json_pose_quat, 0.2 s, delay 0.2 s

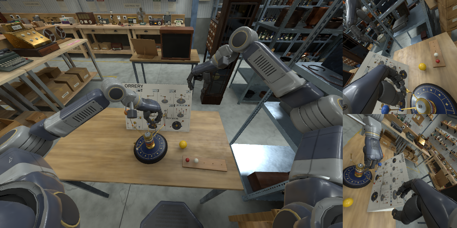R 582 -99 1173, 0 0 -100, 45 89 0, 38, tips 15 20 124, 24 73 125, 6 73 125, -10 40 66, -21 39 60. L 469 103 1056, 0 0 -100, -49 87 0, 10, tips 16 -33 124, 23 -59 125, 6 -58 125, -10 -42 59, -22 -41 53. Base. Camera 115 4 1483, 69 3 -73, 4 -100 0
{"right": {"position": [0.582, -0.099, 1.173], "rotation": [0.001, 0.233, 0.972, -0.001], "gripper": 0.038, "thumb": [0.015, 0.020, 0.124], "index": [0.024, 0.073, 0.125], "middle": [0.006, 0.073, 0.125], "ring": [-0.010, 0.040, 0.066], "little": [-0.021, 0.039, 0.060]}, "left": {"position": [0.469, 0.103, 1.056], "rotation": [0.000, 0.253, -0.967, 0.002], "gripper": 0.010, "thumb": [0.016, -0.033, 0.124], "index": [0.023, -0.059, 0.125], "middle": [0.006, -0.058, 0.125], "ring": [-0.010, -0.042, 0.059], "little": [-0.022, -0.041, 0.053]}, "base": [0.000, 0.000, 0.000]}

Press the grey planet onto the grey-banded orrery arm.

{"right": {"position": [0.582, -0.099, 1.172], "thumb": [0.015, 0.019, 0.124]}, "left": {"position": [0.471, 0.106, 1.057], "rotation": [0.000, 0.254, -0.967, 0.000], "gripper": 0.000, "thumb": [0.016, -0.039, 0.123], "index": [0.023, -0.056, 0.124], "middle": [0.006, -0.054, 0.123], "ring": [-0.010, -0.041, 0.060], "little": [-0.021, -0.041, 0.053]}}
